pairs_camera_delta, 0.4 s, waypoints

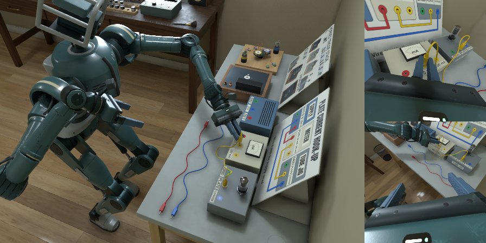R -166 -21 1031, 72 24 65, 48 51 -72, 110. L 218 56 1192, 44 84 -32, -88 34 -33, 11. Base. Camera 964, -2 -72 -69

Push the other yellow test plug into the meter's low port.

R: position x=+0 y=+0 z=+0 | L: position x=+1 y=+10 z=+4 rotation rx=+0.2 ry=-0.3 rz=+0.3 grip=-11 | base forward=+0 left=+0 turn_left=+0.0
